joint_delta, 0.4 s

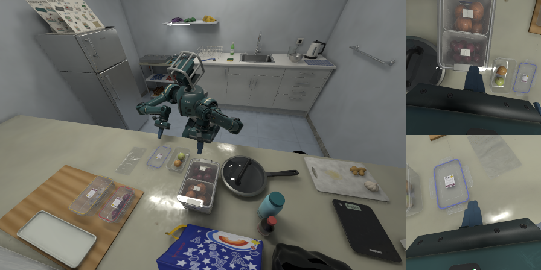R joints 83 12 -75 118 -134 100 78, 436 53 913, 65 19 -73, 29 -96 0, 0. L joints 114 71 -72 85 84 -115 -148, 441 482 1077, 30 10 -95, 33 -94 1, 0. Torso joints 246. Base. Camera 765 816 1640, -52 -50 -69, -66 75 -4

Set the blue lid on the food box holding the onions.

R499503501502500498500501 L501498500501499499502501 B496519547
